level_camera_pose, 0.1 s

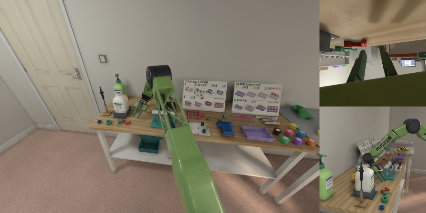R -217 669 850, -44 64 -63, 89 19 -42, 34. Base. Head -12 33. Camera 718, 0 54 84, 100 0 0
R446667462456564437589519458034 B500500500 E500500

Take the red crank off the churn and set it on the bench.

R444668464448557437581511442034 E501500
